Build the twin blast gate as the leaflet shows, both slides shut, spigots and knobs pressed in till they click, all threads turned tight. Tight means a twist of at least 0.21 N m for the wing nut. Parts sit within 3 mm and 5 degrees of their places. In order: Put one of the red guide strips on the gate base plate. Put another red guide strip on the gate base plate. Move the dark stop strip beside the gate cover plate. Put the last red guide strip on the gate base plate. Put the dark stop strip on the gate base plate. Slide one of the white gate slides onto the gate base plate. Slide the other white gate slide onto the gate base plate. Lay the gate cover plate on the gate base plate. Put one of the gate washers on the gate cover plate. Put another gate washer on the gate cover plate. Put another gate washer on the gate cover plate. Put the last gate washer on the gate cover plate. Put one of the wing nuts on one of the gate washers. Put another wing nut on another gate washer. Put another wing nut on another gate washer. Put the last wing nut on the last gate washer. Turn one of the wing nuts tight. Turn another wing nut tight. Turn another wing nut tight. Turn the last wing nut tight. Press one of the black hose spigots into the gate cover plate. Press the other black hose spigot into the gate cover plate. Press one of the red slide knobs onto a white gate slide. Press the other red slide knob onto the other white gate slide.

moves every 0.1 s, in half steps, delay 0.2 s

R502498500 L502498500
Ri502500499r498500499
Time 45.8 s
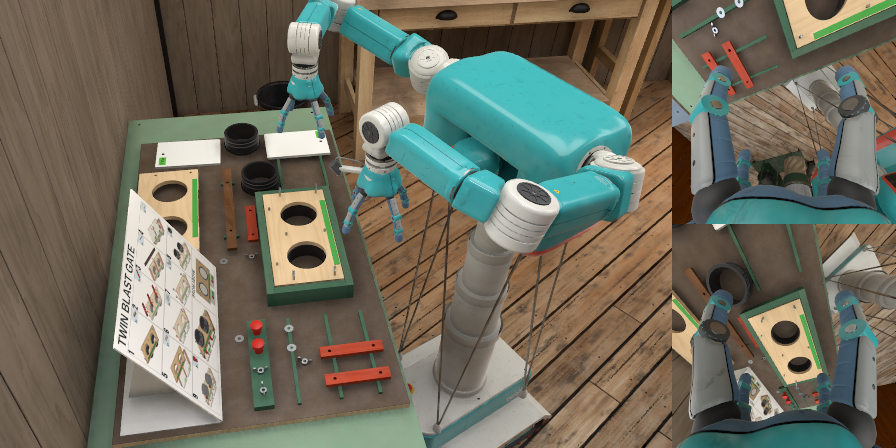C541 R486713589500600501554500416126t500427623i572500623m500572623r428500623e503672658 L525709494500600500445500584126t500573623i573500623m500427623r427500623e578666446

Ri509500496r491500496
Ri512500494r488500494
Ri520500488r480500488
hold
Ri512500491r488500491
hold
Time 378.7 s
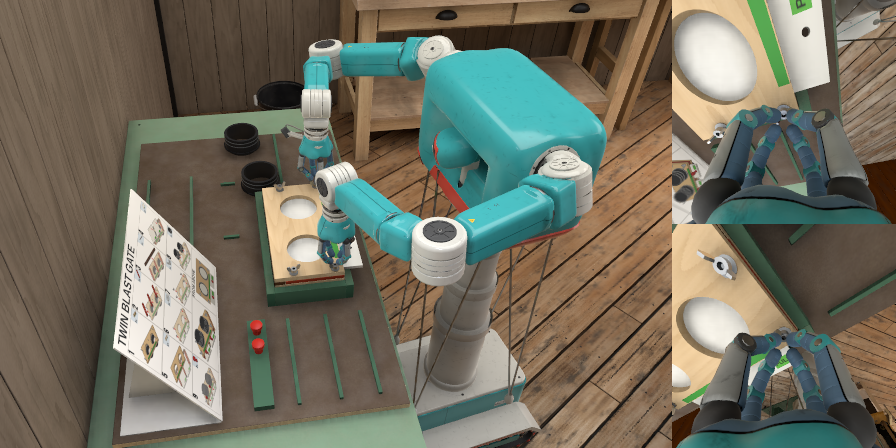C541 R492752584500600499591501541013t500487623i513500623m500513623r487500623e499707655 L505753508501600500574499568013t500513623i514500623m500486623r487500623e549692451

R502498502500390502500 L502496500500390502500
R502496500500390500500 L502498500500390502500
R502496500502392500500 L502498500500390500500
R502498500500390500500 L500498502498388500500
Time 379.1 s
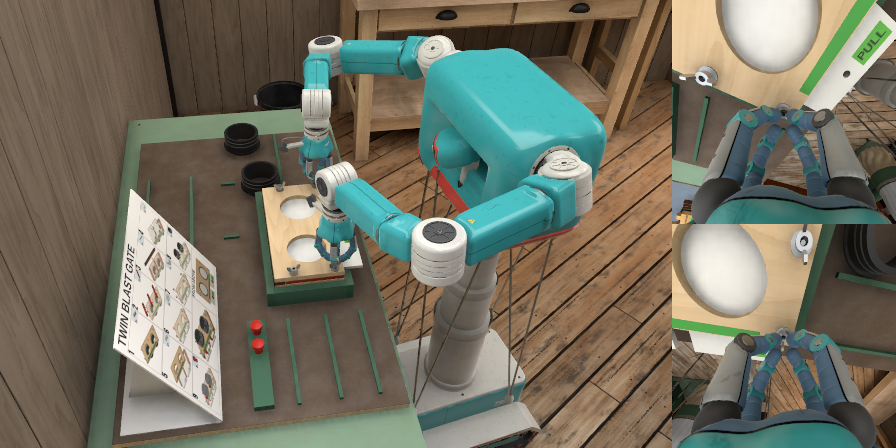C541 R492752584500600499533501594013t500487623i513500623m500513623r487500623e499705656 L505753508501600500502500600013t500513623i514500623m500486623r487500623e549692451

R502498500500390500500 L502498502498390500500
R502498502500390500500 L502496502500390500500
R500496500500390502500 L502496500500390500500
R500496500500390502500 L502498500498390500500
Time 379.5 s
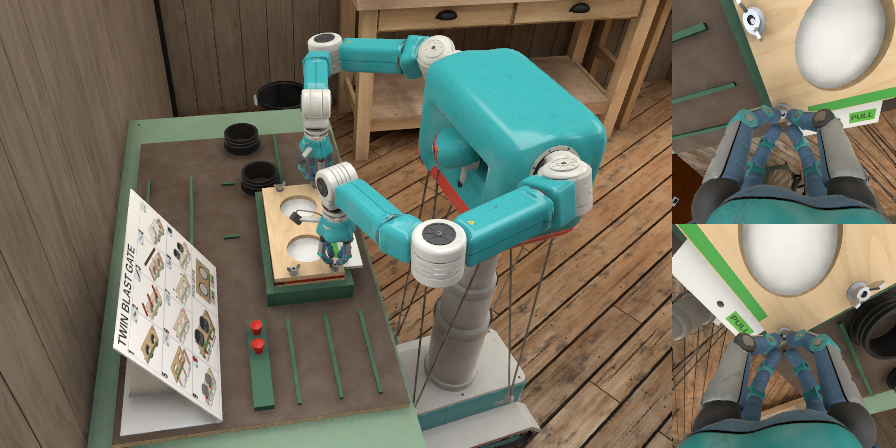C541 R492752584500600499455501589013t500487623i513500623m500513623r487500623e498703655 L505753508501600499429501570013t500513623i514500623m500486623r487500623e549693452

R502498502500390500500 L502498500498390500500
R502498502500390500500 L502496500500390500500
R502498500500390500500 L502496500500390500500
R502496498500390500500 L502498500500392500500
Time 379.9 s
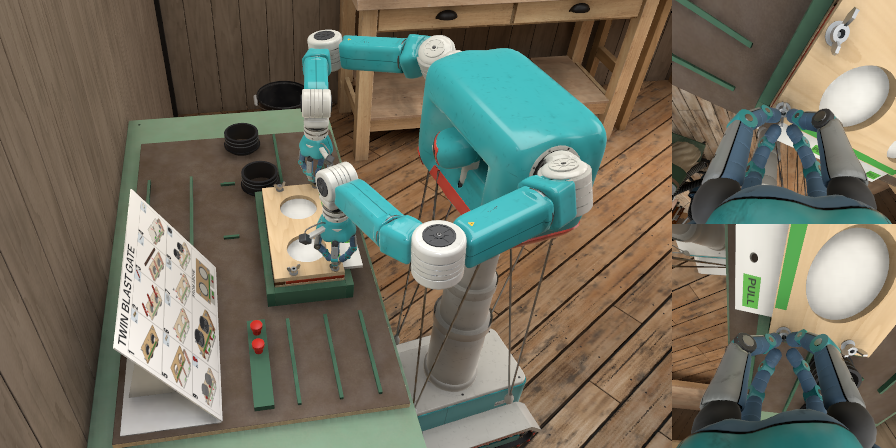C541 R492752584500600499404500529013t500487623i513500623m500513623r487500623e498701656 L505753508501600499400501496013t500513623i514500623m500486623r487500623e549694451

R502496500500390500500 L502498502498390500500
R502498502500392502500 L502498502498392500500
R502498502500396502500 L502498502500398500500e500498500
R502498500502434500500 L502498500500434500500
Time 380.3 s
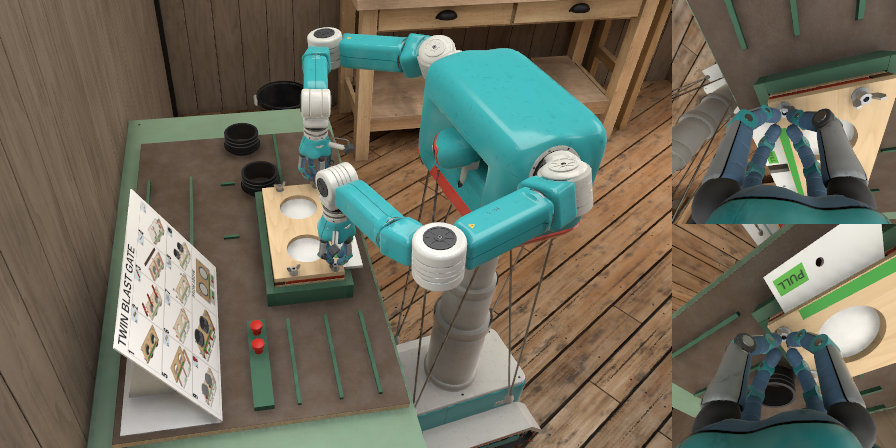C541 R492752584500600499413500451013t500487623i513500623m500513623r487500623e498699656 L505753508501600499433500425013t500513623i514500623m500486623r487500623e549695451

R502498500502476500500
R502498500500496500500 L500498500500496500500
hold
R502500500 L502500502
